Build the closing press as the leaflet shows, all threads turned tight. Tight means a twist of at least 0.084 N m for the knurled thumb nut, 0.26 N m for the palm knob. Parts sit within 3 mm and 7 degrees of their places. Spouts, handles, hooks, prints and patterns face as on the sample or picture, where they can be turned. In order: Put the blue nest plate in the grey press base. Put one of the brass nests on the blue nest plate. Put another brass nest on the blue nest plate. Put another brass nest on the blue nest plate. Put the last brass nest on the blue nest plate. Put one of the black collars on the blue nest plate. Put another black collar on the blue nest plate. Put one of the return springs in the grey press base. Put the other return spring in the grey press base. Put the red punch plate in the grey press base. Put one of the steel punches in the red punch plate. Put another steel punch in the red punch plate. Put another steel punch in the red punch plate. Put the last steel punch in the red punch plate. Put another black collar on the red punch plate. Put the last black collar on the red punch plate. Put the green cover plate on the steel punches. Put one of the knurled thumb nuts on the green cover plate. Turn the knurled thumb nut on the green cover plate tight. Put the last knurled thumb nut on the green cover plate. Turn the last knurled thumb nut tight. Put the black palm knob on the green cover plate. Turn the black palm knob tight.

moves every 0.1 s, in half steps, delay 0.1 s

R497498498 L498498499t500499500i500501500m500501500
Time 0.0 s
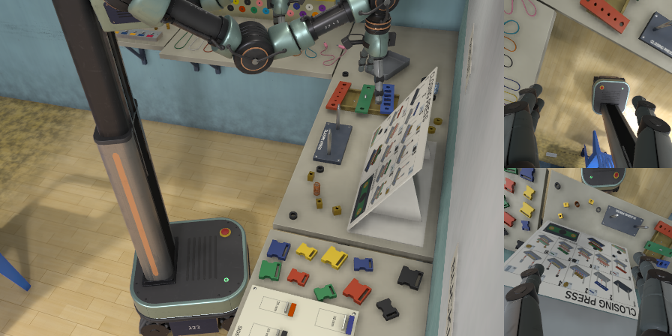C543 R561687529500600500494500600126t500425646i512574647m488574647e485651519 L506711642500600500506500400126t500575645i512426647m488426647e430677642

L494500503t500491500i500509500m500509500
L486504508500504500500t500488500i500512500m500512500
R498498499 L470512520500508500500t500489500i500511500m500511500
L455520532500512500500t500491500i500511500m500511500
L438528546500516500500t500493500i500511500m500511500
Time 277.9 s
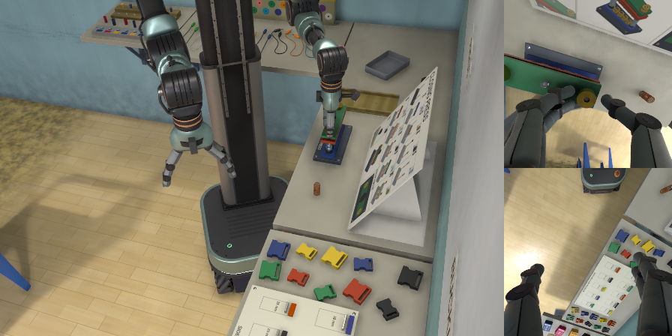C543 R453694458500600500598500519126t500425646i512574647m488574647e434658532 L539744556500600500491500400037t500528645i512473647m488473646e523685634

Li500505500m500505500
Lt500495500i500505500
Lt500496500i500505500m500505500
Lt500496500i500505500m500505500
Lt500496500i500505500m500505500
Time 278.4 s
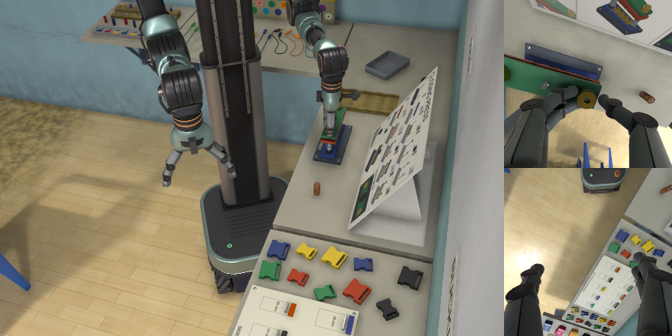C543 R453694458500600500598500519126t500425646i512574647m488574647e434658532 L539744556500600500491500400028t500523645i512478647m488478646e524685634

Lt500496500i500505500m500505500
Lt500496500i500505500m500505500
Lt500497499i500503499m500503499
Lt500489496i500509497m500508497
Lt500481492i500515494m500514494
Lt500479490i500516493m500515493
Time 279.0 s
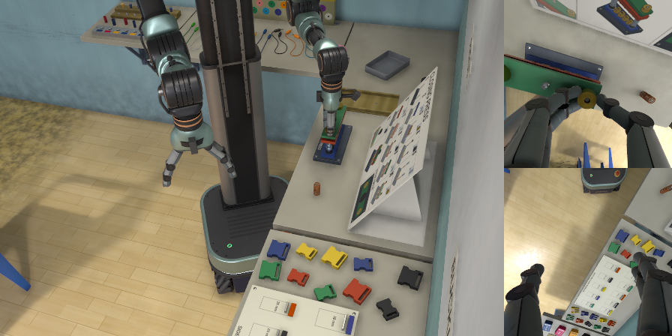C543 R453694458500600500598500519126t500425646i512574647m488574647e434658532 L539744556500600500491500400019t500519645i512483647m488483646e524685634

Lt500479491i500517493m500516494
hold
hold
L499496502500546500500
L497496501500592500500
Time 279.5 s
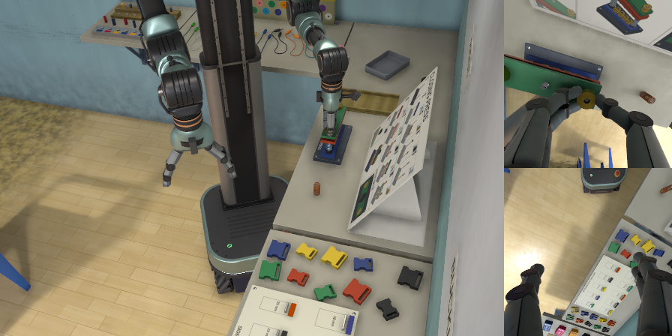C543 R453694458500600500598500519126t500425646i512574647m488574647e434658532 L539744556500600500488500401017t500518645i512484646m488484646e524685634

L497496501500614500500
L499496502498616499500
L499496502498616499500
L499496502500614500500
L499496502500616500500
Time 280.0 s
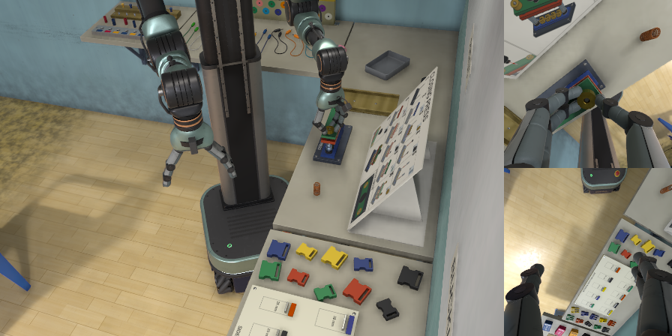C543 R453694458500600500598500519126t500425646i512574647m488574647e434658532 L538744556500600500410500457017t500518645i512484646m488484646e523685634

L499496502500618500500
L501496503500616500500
L502496501500618500500
L502496501500616500500
L500496500500614500500
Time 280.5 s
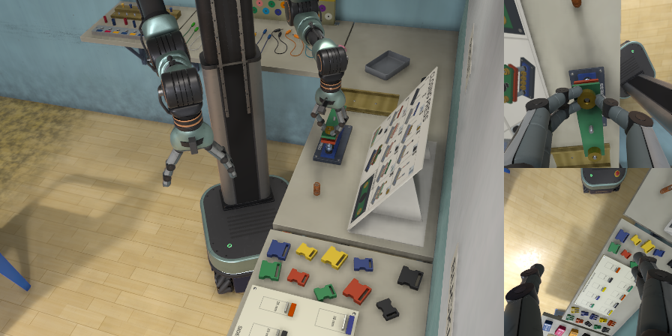C543 R453694458500600500598500519126t500425646i512574647m488574647e434658532 L538744556500600500418500557017t500518645i512484646m488484646e523685634

L500496500499616502500
L500496500499616502500
L500496500498614499500
L500494500498616499500
L500494500500616500500
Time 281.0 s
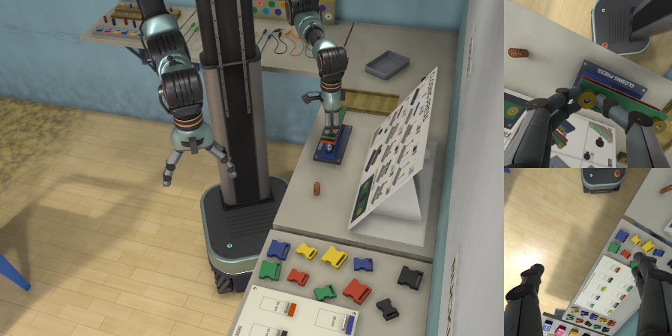C543 R454694458500600500598500519126t500425646i512574647m488574647e434658532 L538744556500600500507500600017t500518645i512484646m488484646e523684635

L501494498500616500500
L501494498500616500500
L501494498500616500500
L501494498500618500500
L499494497499618502500
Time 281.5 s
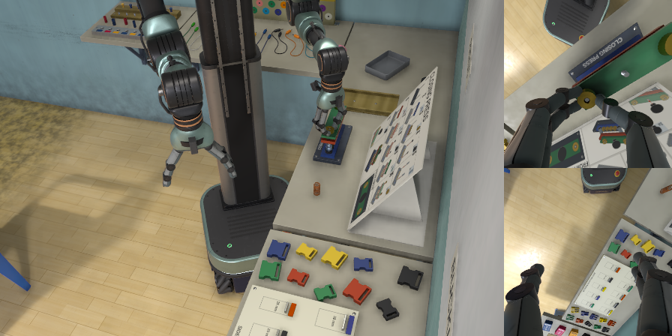C543 R453694458500600500598500519126t500425646i512574647m488574647e434658532 L539744556500600500589500545016t500518645i512484646m488484646e523685634

L498494499499616502500
L498494499497618501500
L498494499498614499500
L498494499498614499500
L498494499500618500500
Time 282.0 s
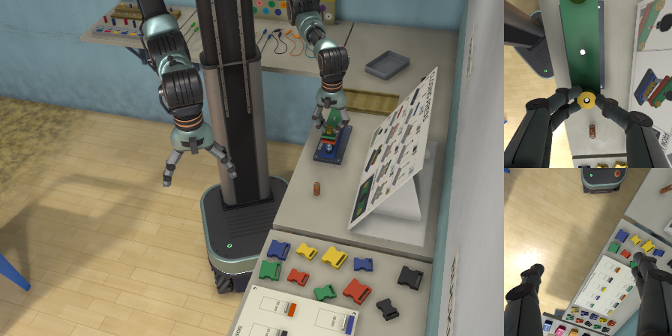C543 R454694458500600500598500519126t500425646i512574647m488574647e434658532 L539745556500600500585500447016t500518645i512484646m488484646e524684635

L498494499500610500500
L498494499500570500500
hold
hold
hold
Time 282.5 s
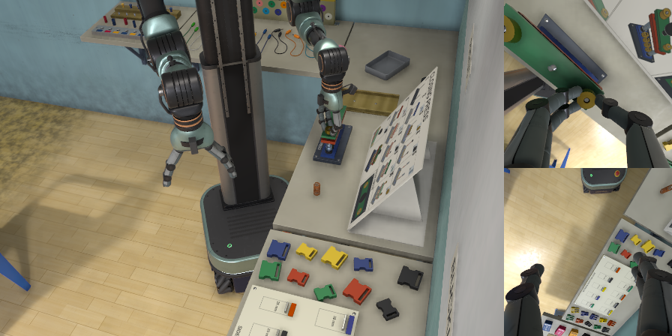C543 R454694458500600500598500519126t500425646i512574647m488574647e434658532 L539745556500600500537500407016t500517645i512484646m488484646e524685634

L499492502498496499500t500490496i500508497m500508497
L499492502500494500500t500501500i500501500m500501500
L497490501500494500500t500501500i500499500m500499500
L499490502500486500500t500502500i500498500m500498500
L499492502500452500500t500503499i500497499m500497499
L498496503500414500500t500506500i500495499m500494499
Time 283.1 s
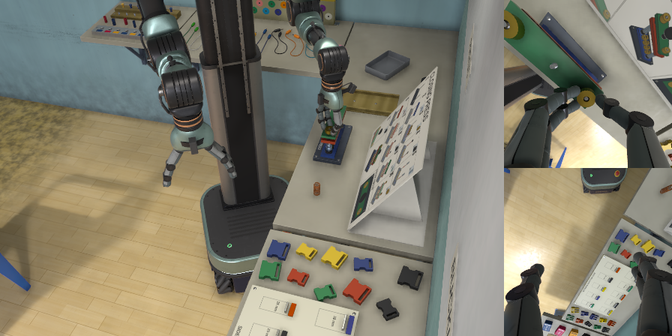C543 R454694458500600500598500519126t500425646i512574647m488574647e434658532 L539744556500600500542500409021t500519645i512480647m488481647e524685634

L498498503500396500500t500505500i500495499
L500500504500390500500m500496500
L501500503500392500500i500499500
L500498504500390500500
L498498503500390500500
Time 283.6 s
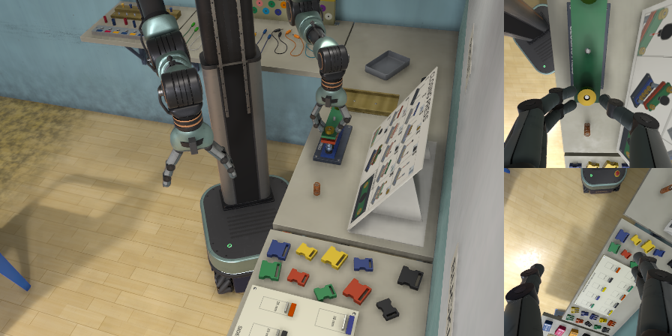C543 R453694458500600500598500519126t500425646i512574647m488574647e434658532 L539743556500600499596500474032t500525645i512475646m488476646e524684634

L498498503502392501500
L499498502500394500500
L499498502500390500500
L498500503500390500500
L498498503500392500500
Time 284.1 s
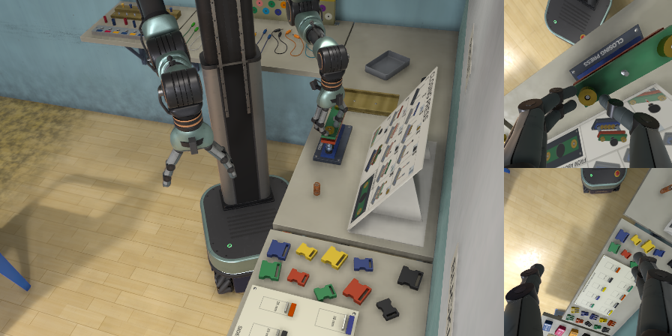C543 R453694458500600500598500519126t500425646i512574647m488574647e434658532 L539743556500600500576500565032t500525645i512476646m488476646e523684634

L497498501500390500500
L497498501500390500500
L499498502500392500500
L499498502500390500500
L499498502500392500500
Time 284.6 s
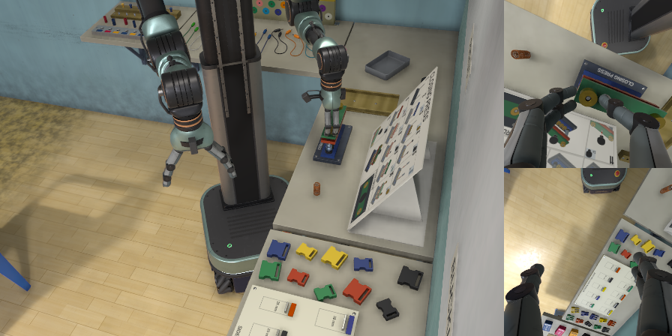C543 R453694458500600500598500519126t500425646i512574647m488574647e434658532 L538743556500600500488500599032t500525645i512476646m488476646e523685634

L497500501500390500500
L499500502498390499500
L500498500498390499500
L500498500500390500500
L500498500500392500500
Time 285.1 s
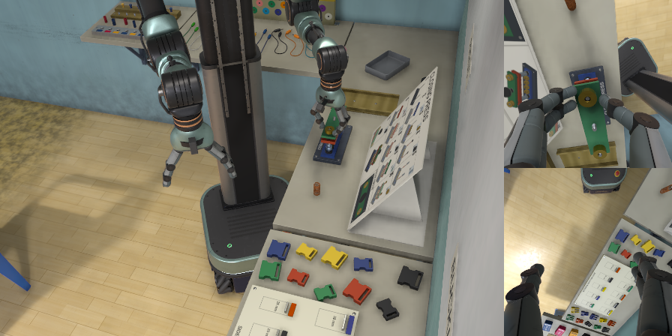C543 R453694458500600500598500519126t500425646i512574647m488574647e434658532 L538743556500600500411500546032t500525645i512476646m488476646e523684634

L499498502500392500500
L499498502500390500500
L499498502500390500500
L500498500500392500500
L502498501500390500500
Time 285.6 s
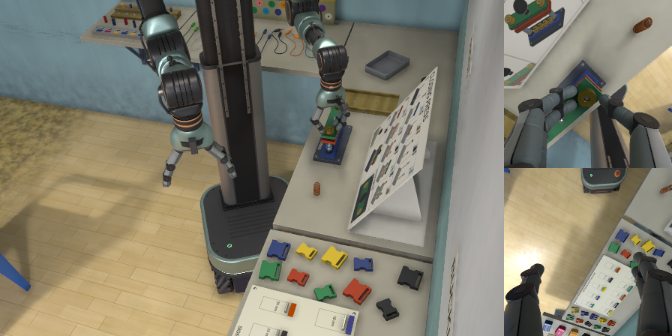C543 R453694458500600500598500519126t500425646i512574647m488574647e434658532 L538743556500600500412500453032t500525645i512476646m488476646e523685634

L501498503500392500500
L501500503500392500500
L499500502500398500500
L499498502500434500500
hold
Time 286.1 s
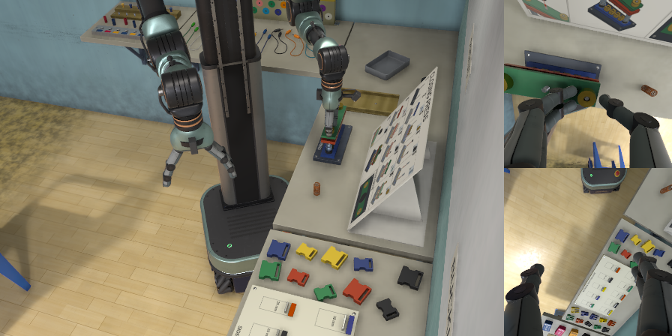C543 R453694458500600500598500519126t500425646i512574647m488574647e434658532 L539743556500600500488500401032t500525645i512476646m488476646e524685634

L499498502500496500500
hold
hold
L499502502500504500500t500496500i500504500m500504500
L499504502500506500500m500505500
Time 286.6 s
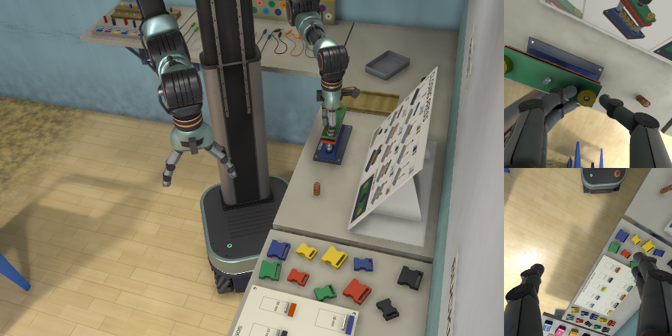C543 R453694458500600500598500519126t500425646i512574647m488574647e434658532 L539743556500600500500500400032t500525645i512476646m488476646e524685634

L499502502500508500500t500496500i500505500
L499500502500514500500t500496500i500505500m500505500
L499498502500548500500t500496500i500505500m500505500
L499498502498584499500t500496500i500505500m500505500
L499498502498604499500t500499500i500501500m500501500
